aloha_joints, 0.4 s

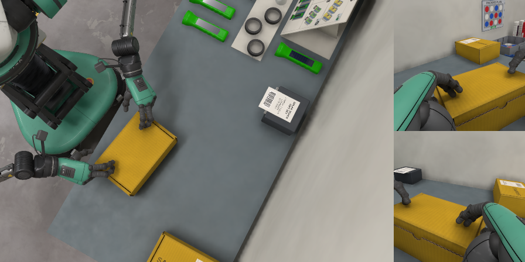R joints 70 65 -58 129 50 -44 72, 527 -73 105, 14 58 -80, 96 10 25, 74, tips 15 3 124, 24 90 125, 6 95 125, -10 41 66, -21 39 59. L joints 54 64 -40 129 56 -46 60, 528 95 106, 14 -58 -80, -96 12 -26, 71, tips 15 -4 124, 23 -90 125, 6 -90 125, -10 -40 66, -21 -39 60. Torso joints 148. Base. Camera 841 7 1339, -10 14 -99, 79 61 0
[0.937, 1.111, -0.696, 2.247, 0.974, -0.796, 1.043, 0.74, 0.015, -0.004, 0.124, 0.023, -0.090, 0.125, 0.006, -0.090, 0.125, -0.010, -0.040, 0.066, -0.021, -0.039, 0.060, 1.214, 1.132, -1.008, 2.257, 0.876, -0.759, 1.251, 0.77, 0.015, 0.003, 0.124, 0.024, 0.090, 0.125, 0.006, 0.095, 0.125, -0.010, 0.041, 0.066, -0.021, 0.039, 0.059, 0.148, 0.000, 0.000, 0.000]

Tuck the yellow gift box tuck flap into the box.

[0.945, 1.114, -0.736, 2.234, 0.985, -0.796, 1.055, 0.74, 0.015, -0.003, 0.124, 0.023, -0.091, 0.126, 0.005, -0.088, 0.124, -0.010, -0.040, 0.066, -0.021, -0.040, 0.059, 1.193, 1.129, -1.020, 2.249, 0.883, -0.756, 1.259, 0.77, 0.015, 0.003, 0.124, 0.024, 0.090, 0.125, 0.007, 0.093, 0.126, -0.010, 0.041, 0.066, -0.021, 0.039, 0.060, 0.147, 0.000, 0.000, 0.000]
